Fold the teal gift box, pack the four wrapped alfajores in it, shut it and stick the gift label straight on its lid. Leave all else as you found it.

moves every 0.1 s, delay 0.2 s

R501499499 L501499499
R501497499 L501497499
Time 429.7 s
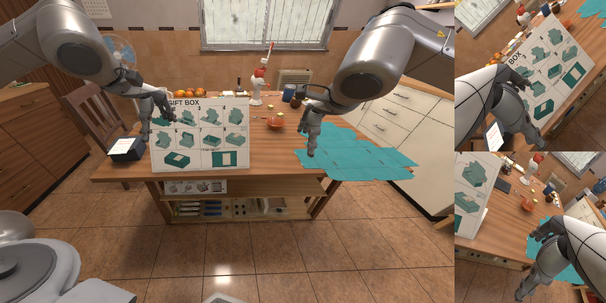C539 R557564339500600500525500597104t509490633i525612635m507613635r489613631e629531281 L451557345500600500474500403104t509510633i525388635m506387635r489387631e365532296 E515539

R500491499e500493500 L500491499e501493502
R500483498e500485501 L500483498e501485502
R500476498e500479500 L500476498e501479502
R501474498e499478500 L501473498e502480504
R501477499e500480500 L501476499e502482504
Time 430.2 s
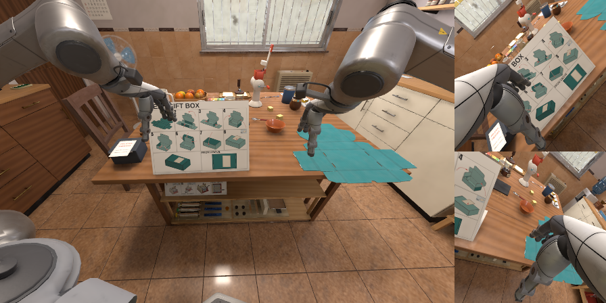C539 R557563338500600500525500597104t509490633i525612635m507613635r489613631e629532281 L451557345500600500474500403104t509510633i525388635m506387635r489387631e365534296 E515539

R501480499e500482501 L501480499e501483503
R501480499e500481501 L501480499e501482503
R501479499e500480501 L500478498e501480502
R501478498e500479500 L500477498e501479502
R500478498e500480501 L501478498e501479502
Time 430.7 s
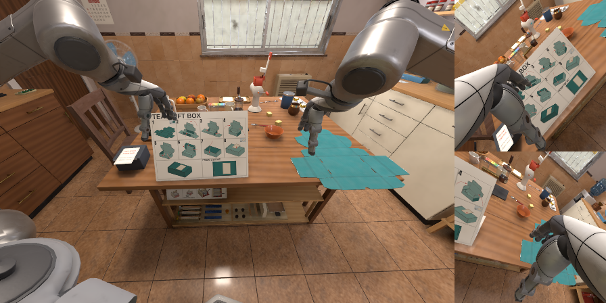C539 R557562339500600500525500597104t509490633i525612635m507613635r489613631e629531281 L451556345500600500474500403104t509510633i525388635m506387635r489387631e365534296 E515539

R500483499e500483501 L501483499e500480501
R501490499e501490501 L500490499e500487500
R501497499e501497500
L501499499
hold
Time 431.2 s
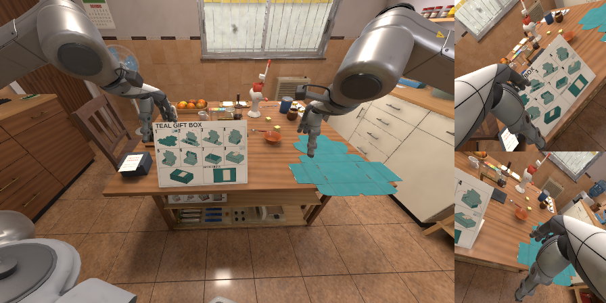C539 R557564339500600500525500597104t509490633i525612635m507613635r489613631e629531281 L451558345500600500474500403104t509510633i525388635m506387635r489387631e365533296 E515539

hold
hold
B500498500
B501494502
B503487504
B504480505
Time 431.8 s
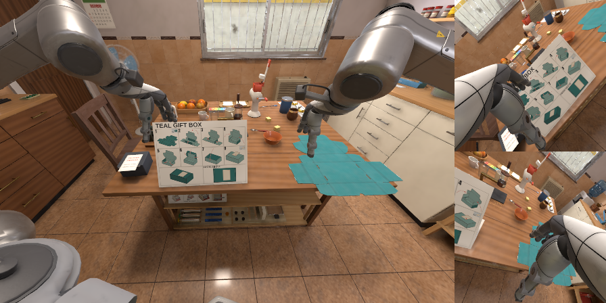C539 R557564339500600500525500597104t509490633i525612635m507613635r489613631e630531281 L451558345500600500474500403104t509510633i525388635m506387635r489387631e365533296 E515539

B505474507
B506468508
B508462510
B509456512
B510451513
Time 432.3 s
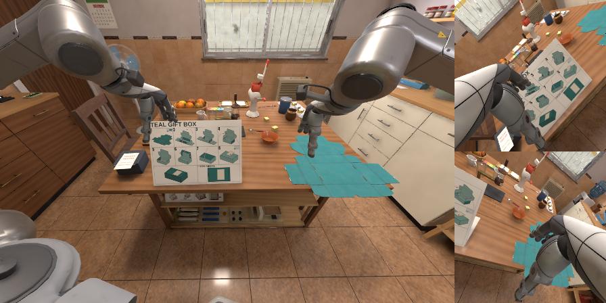C539 R557564339500600500525500597104t509490633i525612635m507613635r489613631e632531281 L451557345500600500474500403104t509510633i525388635m506387635r489387631e367533296 E515539

B511446514
B512442515
R501499498 B513438516
B513435517
B514433518
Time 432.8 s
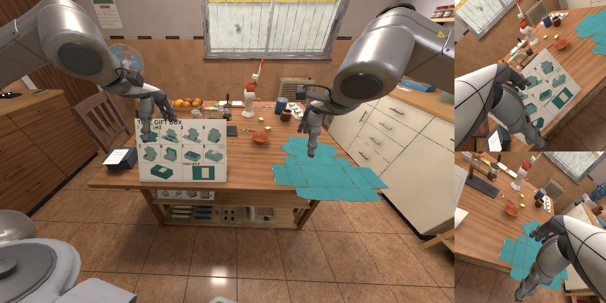C539 R557564339500600500525500597104t509490633i525612635m507613635r489613631e630531281 L451557345500600500474500403104t509510633i525388635m506387635r489387631e365533296 E515539

B514431518
B515430518
B515428519
B515428519
B515429519
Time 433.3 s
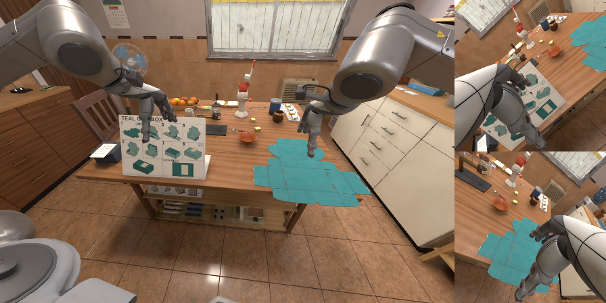C539 R557564339500600500525500597104t509490633i525612635m507613635r489613631e630531281 L451557345500600500474500403104t509510633i525388635m506387635r489387631e365533296 E515539

B515430519
B514431518
B513433517
B513436517
B513440516
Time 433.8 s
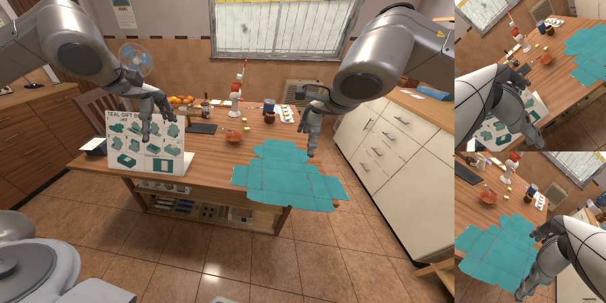C539 R557564339500600500525500597104t509490633i525612635m507613635r489613631e629531281 L451557345500600500474500403104t509510633i525388635m506387635r489387631e365533296 E515539

B512444515
B511448514
B509453512
B508459510
B507464510
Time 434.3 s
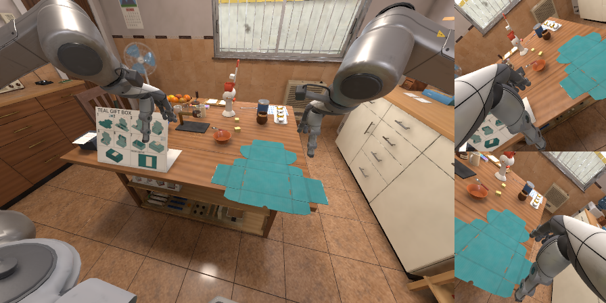C539 R557564339500600500525500597104t509490633i525612635m507613635r489613631e629531281 L451557345500600500474500403104t509510633i525388635m506387635r489387631e364533296 E515539

B506470508
B505476506
B503483505
B502489503
hold
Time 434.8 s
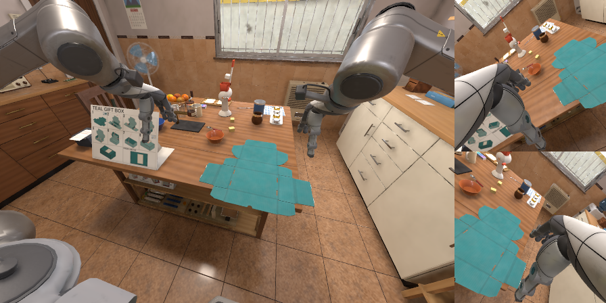C539 R557564338500600500525500597104t509490633i525612635m507613635r489613631e629531281 L451557345500600500474500403104t509510633i525388635m506387635r489387631e364533296 E515539

hold
hold
E492505
E473518
E453531
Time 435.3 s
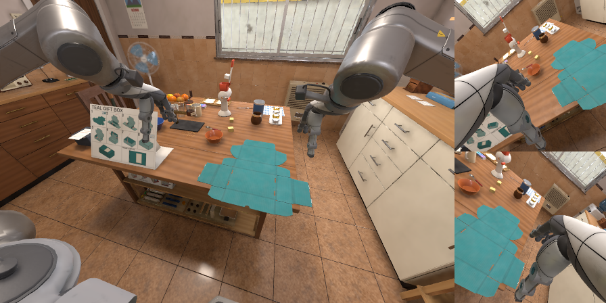C539 R557564338500600500525500597104t509490633i525612635m507613635r489613631e630530281 L451557345500600500474500403104t509510633i525388635m506387635r489387631e365533296 E515539

E447535
E461526
hold
hold
hold
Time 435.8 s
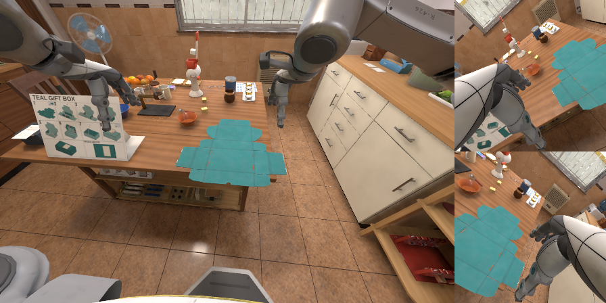C546 R533561349500600500506500600104t509490633i525612635m507613635r489613631e616527306 L428554334500600500494500400104t509510633i525388635m506387635r489387631e353529269 E504546

hold
hold
hold
R507516505499500500500 L507517512499500501500
R513532512497500499500 L513536526497500502500
R517540517496500499500 L516545533496501502500
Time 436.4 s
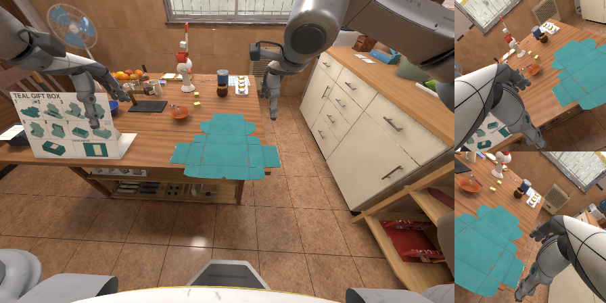C547 R530561350500600500503500600104t509490633i525612635m507613635r489613631e614527310 L426554333500600500497500400104t509510633i525388635m506387635r489387631e352529266 E502547

R516539516496500499500 L516545533496501502500
R515538513497500499500 L516543530497500502500
R515537512497500499500 L515543529498500502500
R516538512497501499500 L515543530498500502500
R516538514497501499500 L515544531497501502500
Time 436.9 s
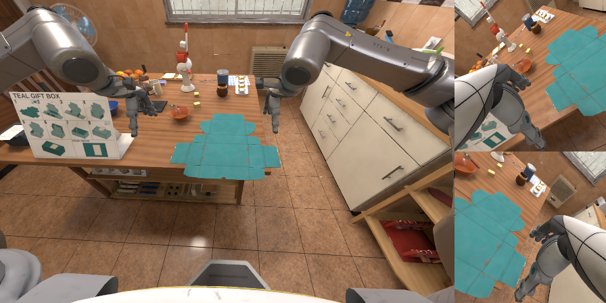C548 R538582358503600492503508600104t509490633i525612635m507613635r489613631e618538308 L433578349497600492496492400104t509510633i525388635m506387635r489387631e359543285 E502547

R515539515497500499500 L515544532497501502500
R515539514497500499500 L515544532498500502500
R514538514497500499500 L514544531498500501500
R513538514497500499500 L513543529498500501500
R511538516 L510542527499500501500
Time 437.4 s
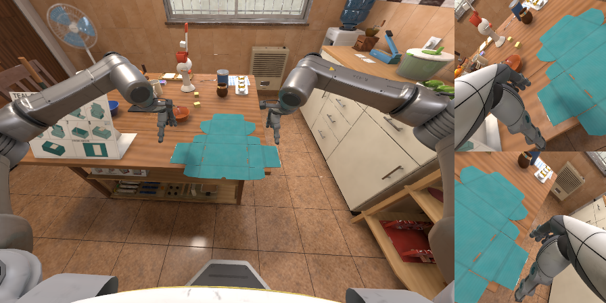C548 R546603366505599485504515599104t509490633i525612635m507613635r489613631e621548307 L441602366494599485495485401104t509510633i525388635m506387635r489387631e369558300 E502547

R508538517500501499500 L507541525
R504537518 L504540523
R501535518500500500500 L501537520501500500500
R500521511 L500523511
R500507503 L500507503
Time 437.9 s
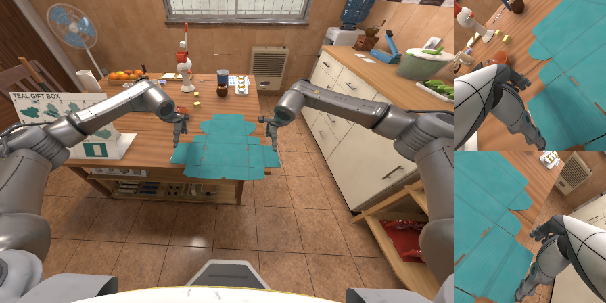C548 R550625375507598482505518598104t509490633i525612635m507613635r489613631e618559308 L445624380492598482495482402104t509510633i525388635m506387635r489387631e379569308 E502547

hold
hold
hold
L500500500
hold
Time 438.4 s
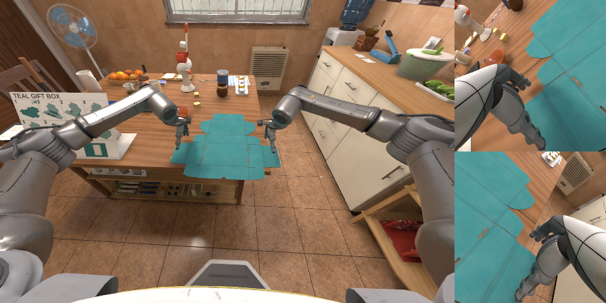C548 R550628377506598482505518598104t509490633i525612635m507613635r489613631e616562309 L445628382492598483495483402104t509510633i525388635m506387635r489387631e381572308 E502547

R501498499
hold
hold
hold
R500510500 L500510499e504510500
R500521500 L500521500
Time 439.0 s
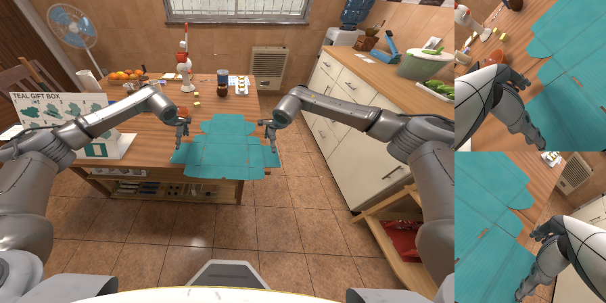C548 R551628377506598482505518598104t509490633i525612635m507613635r489613631e616562309 L445628382492598483495483402104t509510633i525388635m506387635r489387631e381572308 E502547

R500522499 L500522500
R500515499 L500515499
R500507499 L500507498
hold
hold
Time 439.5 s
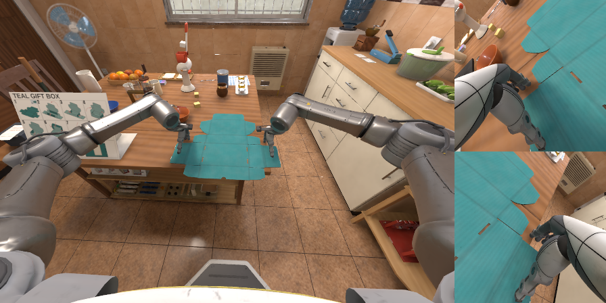C548 R550636378506598482505518598104t509490633i525612635m507613635r489613631e615566309 L445636383492598483495482402104t509510633i525388635m506387635r489387631e382577307 E502547

hold
R500498495 L500499495
R500497490 L500498491
R500497487 L499498488
R499498487 L499498487
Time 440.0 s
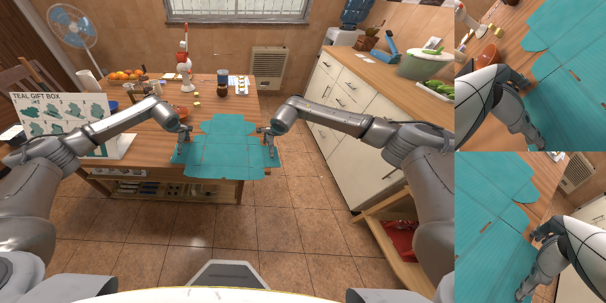C548 R550637377506598482505518598104t509490633i525612635m507613635r489613631e615566309 L445637381492598483495483402104t509510633i525388635m506387635r489387631e382577307 E502547

R499499485 L500498485
R500499484e505504495 L500499484
R500499483 L500499483
R499499483 L500499482
R499499483 L499499482
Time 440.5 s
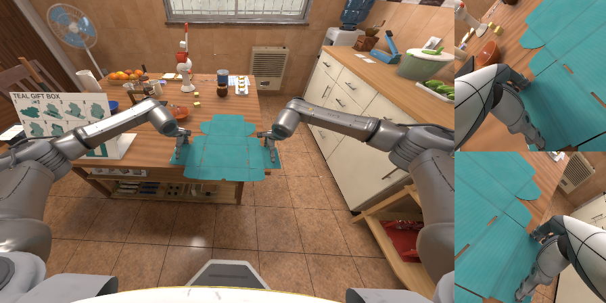C548 R550636370506598482505517598104t509490633i525612635m507613635r489613631e619566306 L444637375492598483496483402104t509510633i525387635m506387635r489387631e378577304 E502547

R499500482 L499499483
R499500482 L499499483
R499499484 L500500484
R500499490 L500499489
R500496496 L500496496
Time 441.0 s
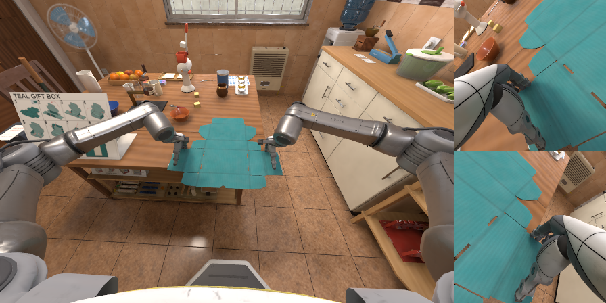C548 R550637361506598482505517598104t509490633i525612635m507613635r489613631e622566304 L444637366492598483495483402104t509510633i525387635m506387635r489387631e374576300 E502547

R500478502 L500479502e502495504
R500462505 L500462505
R500471502 L501470502
R500489499 L501488500
hold
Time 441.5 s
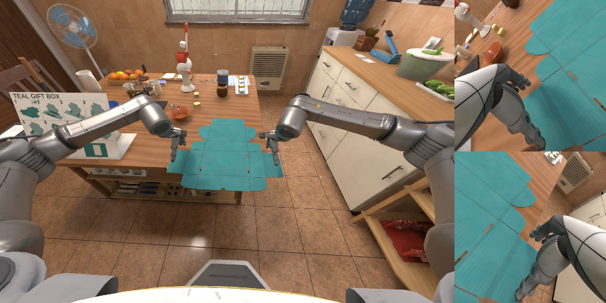C548 R550628360506598482505517598104t509490633i525612635m507613635r489613631e623562303 L444629365493598483495483402104t509510633i525387635m506387635r489387631e373573300 E502547

hold
hold
Ri499500500m500493500r500498500
Ri496500500m499465493r499479500
Ri493500500m499442470r499445485
